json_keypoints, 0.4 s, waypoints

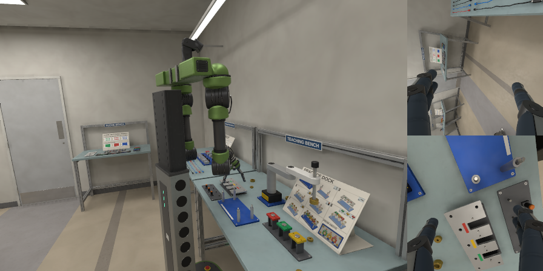R 365 42 947, -2 0 -100, -86 51 2, 126, tips 0 -75 145, 12 74 147, -12 74 147. L 93 632 1133, 3 81 -58, -2 -58 -82, 126, tips 0 75 145, 12 -74 147, -12 -74 147. Base. Camera -520 -1128 1522, 48 86 -16, 87 -49 -6
{"right": {"points": [367.2, 41.7, 1067.0, 427.9, 4.9, 945.7, 301.8, 78.8, 948.3], "thumb": [0.0, -75.3, 145.3], "index": [11.5, 73.8, 146.8], "middle": [-11.5, 74.3, 146.8]}, "left": {"points": [90.2, 533.8, 1202.9, 91.8, 589.3, 1073.8, 95.2, 673.9, 1193.0], "thumb": [0.0, 75.2, 145.4], "index": [11.5, -74.1, 146.5], "middle": [-11.5, -74.1, 146.5]}, "base": [0.0, 0.0, 0.000]}

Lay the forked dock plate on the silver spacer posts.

{"right": {"points": [438.8, 165.7, 1032.7, 509.2, 146.7, 912.6, 367.9, 184.0, 912.8], "thumb": [0.0, -75.3, 145.4], "index": [11.5, 74.5, 146.3], "middle": [-11.5, 74.2, 146.8]}, "left": {"points": [90.4, 534.2, 1202.7, 92.1, 589.7, 1073.6, 95.4, 674.2, 1192.7]}, "base": [0.1, 0.0, 0.000]}
